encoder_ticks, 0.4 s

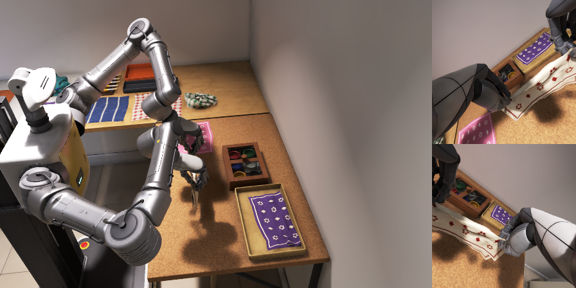R joints 85 62 -60 123 -112 90 -102, 534 -130 954, 2 0 -100, 100 -1 2, 0, tips 18 46 132, 24 60 135, 6 59 134, -11 57 131. L joints 117 51 -96 117 -104 69 -87, 534 48 954, 1 1 -100, -100 2 -1, 0, tips 18 -44 133, 25 -59 135, 7 -59 134, -12 -55 131. Torso joints 574. Base. Camera 543 -986 1805, 6 78 -63, 99 -11 -4
3019,2754,1365,3443,771,3072,892,0,18,46,132,24,60,135,6,59,134,-11,57,131,3380,2633,951,3375,870,2837,1060,0,18,-44,133,25,-59,135,7,-59,134,-12,-55,131,574,0,0,2048

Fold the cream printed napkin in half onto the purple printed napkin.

2960,2839,1403,3423,781,3020,792,0,18,49,131,24,56,133,6,59,134,-11,57,131,3381,2543,966,3285,883,2844,1059,0,18,-50,131,24,-56,134,6,-58,134,-12,-56,131,574,0,0,2048
